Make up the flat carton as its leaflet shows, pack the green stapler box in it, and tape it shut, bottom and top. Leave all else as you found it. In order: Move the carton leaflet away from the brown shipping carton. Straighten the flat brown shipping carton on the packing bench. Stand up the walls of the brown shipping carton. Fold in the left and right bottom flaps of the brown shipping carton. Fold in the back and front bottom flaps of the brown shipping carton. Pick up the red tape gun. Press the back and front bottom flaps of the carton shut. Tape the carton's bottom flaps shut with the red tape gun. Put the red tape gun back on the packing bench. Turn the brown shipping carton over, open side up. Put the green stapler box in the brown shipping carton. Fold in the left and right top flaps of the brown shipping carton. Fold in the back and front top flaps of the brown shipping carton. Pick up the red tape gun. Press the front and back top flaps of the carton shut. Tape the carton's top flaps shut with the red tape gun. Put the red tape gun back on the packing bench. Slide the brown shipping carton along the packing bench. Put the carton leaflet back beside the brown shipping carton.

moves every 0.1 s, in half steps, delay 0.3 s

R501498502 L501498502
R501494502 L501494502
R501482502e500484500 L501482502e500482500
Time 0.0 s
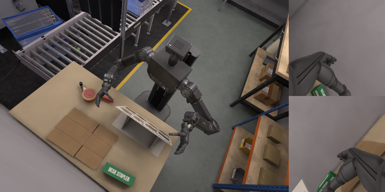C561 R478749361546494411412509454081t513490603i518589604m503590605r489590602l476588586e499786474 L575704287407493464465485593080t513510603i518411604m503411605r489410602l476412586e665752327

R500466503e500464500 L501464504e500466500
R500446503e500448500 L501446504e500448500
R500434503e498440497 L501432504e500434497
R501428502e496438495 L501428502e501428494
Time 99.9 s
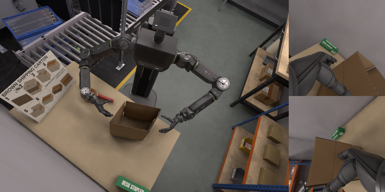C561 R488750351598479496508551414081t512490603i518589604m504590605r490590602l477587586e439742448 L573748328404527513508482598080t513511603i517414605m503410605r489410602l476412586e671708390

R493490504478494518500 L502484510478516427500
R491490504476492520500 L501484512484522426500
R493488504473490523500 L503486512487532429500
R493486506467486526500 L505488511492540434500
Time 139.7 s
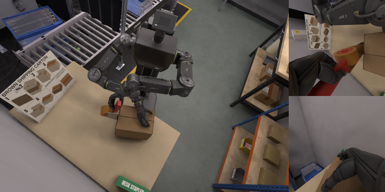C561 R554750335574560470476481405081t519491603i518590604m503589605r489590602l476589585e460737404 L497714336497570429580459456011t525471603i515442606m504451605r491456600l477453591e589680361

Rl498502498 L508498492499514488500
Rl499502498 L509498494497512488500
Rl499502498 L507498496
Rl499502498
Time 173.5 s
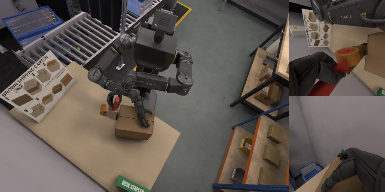C561 R554750335574560470476481405081t519492603i518590604m503589605r489590602l476588586e460738404 L495714339501565424583457465013t523472604i515443606m504450605r490457600l477453591e587678362

L512492491499500486500
L512492491499500488500
L511494493500500490500
Rl499501499
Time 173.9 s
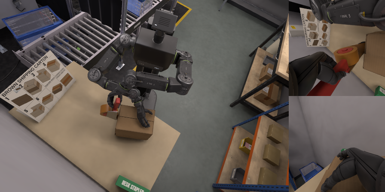C561 R554750335574560470476481405081t519492603i518590604m503589605r489590602l476588586e460738404 L496714338504564423582454465012t524471603i515442606m504450605r490457600l477453591e586677363

hold
Rr497498500
L504496501499500494500
hold
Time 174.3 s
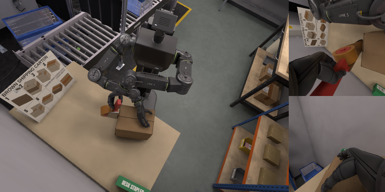C561 R554750334574560470476481405081t519492603i518590604m503589605r489590602l477587586e460738404 L497713337506564423580452465011t526470603i514442606m504450605r490457600l477453591e586677363

hold
hold
Rl498502499
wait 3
Rr497498501
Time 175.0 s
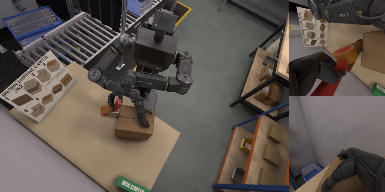C561 R554750334574560470477481405081t519492603i518590604m503589605r490590602l476588586e460738404 L497713337506564423580451466011t526470603i514442606m504450605r490457600l477453591e586676363

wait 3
Rl499499500
Rr496498501
hold
Rl499499501
Rl500499501 L506498501
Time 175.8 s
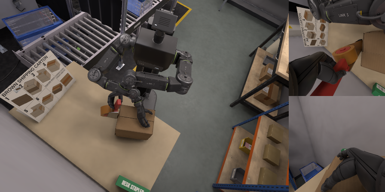C561 R554750334574560470477481405081t519492603i518590604m503589605r490590602l476588585e460738404 L497713337506564423580451466011t526470603i514442606m504450605r490457600l477453591e586676363

Rl500498501
Rl500497501
hold
Rl499499501
Lm500511494l500501500
hold
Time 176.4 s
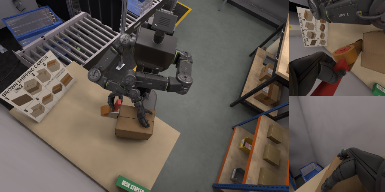C561 R554750335574560470476481405081t519492603i518590604m503589605r489590602l477587586e460738404 L497713337506564423580451466011t526470603i514442606m504450605r490457600l477453591e586676363

Rl500498501
Rl500497501
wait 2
Rl499500500
hold
Rr497498501l499499501
Rl499498501
Rl499496502
Rl499496502
Rl499496502
Rl499495502
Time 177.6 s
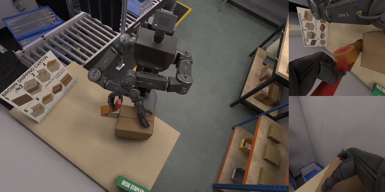C561 R554750335574560470476481405081t519492603i518590604m503589605r489590602l477586586e460738404 L497713337506564423580451466010t526470603i514442606m503451604r490457600l477454591e586676363

Rl499494503
Rl499494503
Rr497499500l499493503
hold
Rl498494502
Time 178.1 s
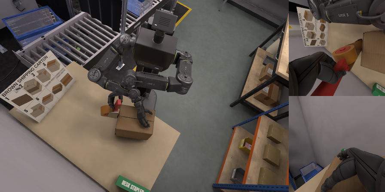C561 R554750334574560470476481405081t519492603i518590604m503589605r489589603l478583588e460738404 L497713337506564423580451466010t526470603i514442606m503451604r490457600l477454591e586676363

hold
Rr497500500l497495502
hold
Rr497500499l496495502
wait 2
Rr498500500
Rl496494502
hold
Rr499500501
Rr499501501
Rl495494503
L504498501499502494500
Rl495493503 L506500499499504494500
Rr500500499 L505500495499508496500
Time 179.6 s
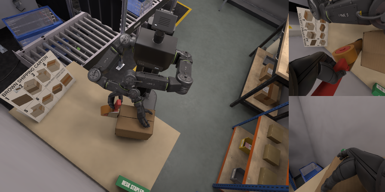C561 R554750334574560470476481405081t519491603i518590604m503589605r489590602l479580589e460738404 L497713337506564423580451465010t526470603i514442606m503451604r490457600l477454591e586676363

Rl495494502 L504500493501512496500
L504500491501516496500
Rr501500500l495495501 L504500489499520496500
L504500489499520496500
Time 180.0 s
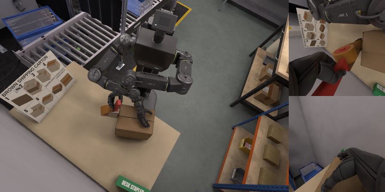C561 R554750334574560470476481405081t519491603i518590604m503589605r488590602l479580589e460737404 L497713337504564423579451463010t526470603i514442606m503451604r490457600l477454591e587677362

Rl496495502 L505502488499520496500
L504500491499516496500
Rl496494502 L504500493499514496500
hold
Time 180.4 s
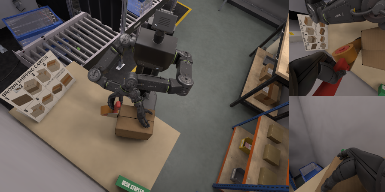C561 R554750334574561470476481405081t519491603i518590604m503589605r489590602l479580588e460737403 L497713335496564423575451456010t526469602i514442606m503452604r490457600l477454591e588679361

hold
Rl496494502
hold
Rl497494502
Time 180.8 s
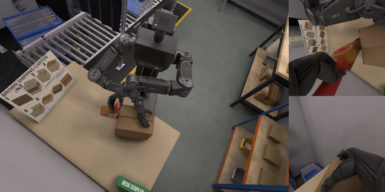C561 R554750334574561470476481405081t519491603i518590604m503589605r489590602l479580589e460737404 L497714334491564424572451451009t527469602i514442606m503452604r490457600l477454591e589680361

Rl497493503
L505498503
Rl497493503 L504500507498500499500
L502500518496498501500
L499502529496496507500
Rl497494502 L495504538496492511500e500492502
Rl497495501 L490504544499488515500e499488504
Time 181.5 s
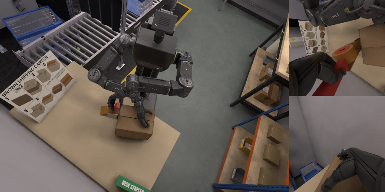C561 R554750334574560470476481405081t519491603i518590604m503589605r489590602l480579589e460737403 L496714334490564423572451451009t526469602i514442606m503452604r490457600l477454591e589680361

Rl497496501 L483504541502482516500i501533485m501509496l500499500e487494505
L477504534504476518500i501534483e477496508
L467506526506470517500
L457508518506468517500t488465478i499533485
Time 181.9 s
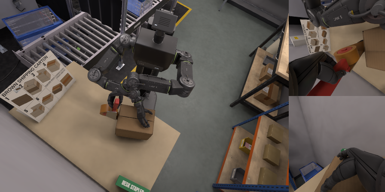C561 R554750334574561470476481405081t519491603i518590604m503589605r490590602l481578589e460737404 L495715340490562422578456455011t525470603i515442606m503451604r490457600l477454591e590679361

Rl497497501 L448510515504468516500
L441512510501472514500
L442512506500476510500t492462477i498529486m500512494l500501500
Rr500500501l496497501 L447510500498482509500i498527487r501505498
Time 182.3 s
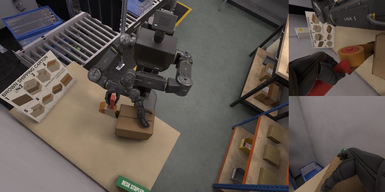C561 R554750334574561470476482405081t519491603i518590604m503589605r490590602l481578589e460737404 L489716343496563423588465467014t520473604i518444606m504449605r490455600l477453591e583680363

L455508494497488505500
L467504491499492504500t496460477i498525488l498500500
L480500493
Rr499499500 L491498496
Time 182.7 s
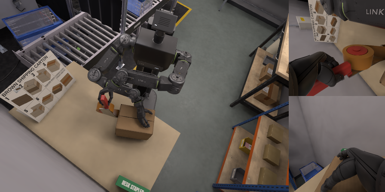C561 R554750334574560470476482405081t519491603i518590604m503589605r490591602l481579589e460737403 L480718344502563423593470479015t513475604i518446605m503448605r489451602l477452592e573681366

Rl496497502
Li498524489r501510496l501501500
hold
hold
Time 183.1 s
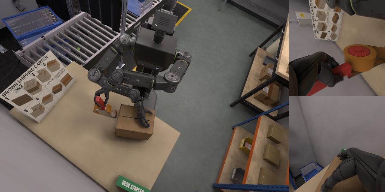C561 R554750334574560470477482405081t519491603i518590604m503589605r490590602l481579589e460737403 L477719342504563423594471481015t511476604i518447605m503448605r489450602l475451592e570682368

L504498501496502501500i498523489l502502499
L506498501492504502500
L514498497490508502500
Rr499499500l496498501 L523496494490508500500i499524488r502511495l501503499
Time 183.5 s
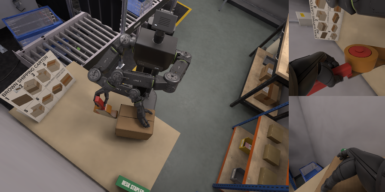C561 R554750334574560470476481405081t519491603i518590604m503589605r489590602l481578589e460737404 L477719342504563422594471481015t511476604i519448605m503449605r488450602l476450592e570683368

L535492494492510500500e538512477
L546490493496512499500
Rr500499500l496499500 L553486491499514496500t499459477i497522490m501512495
L557486490501516494500
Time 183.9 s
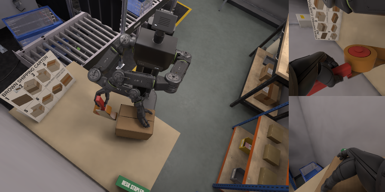C561 R554750334574560470476481405081t519491603i518590604m503589605r489590602l481578589e460737404 L478719342500559419593471479015t511476604i518448605m503449605r488450602l476451592e574682366

L557486490500518490500
L555486491497520486500
L552488492494522485500t496458476i495524488m500509496
Rl496498501 L548488493492522483500
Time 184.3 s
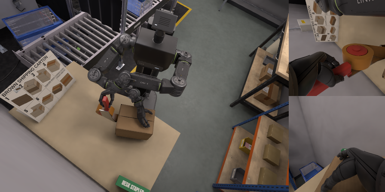C561 R554750334574560470477482405081t519491603i518590604m503589605r490590602l481579589e460737404 L486717340494558419591470472016t514477605i521447606m504450605r489454601l477454591e584683361

L540490495492520483500i496527487
L532490494490518484500
Rl496497502 L522492497492514485500i498530486m501510496r501503499
Rl495497502 L514492499
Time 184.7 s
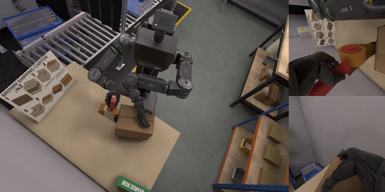C561 R554750334574560470477482405081t519491603i518590604m503589605r490590602l481579588e460737404 L493715339488556418585464463015t519475604i519444606m504450605r490458599l477454591e591683359

Rr499498500l495496502 Lt491462477i500532485m501510495
L506496501499502494500
hold
Rl496496501
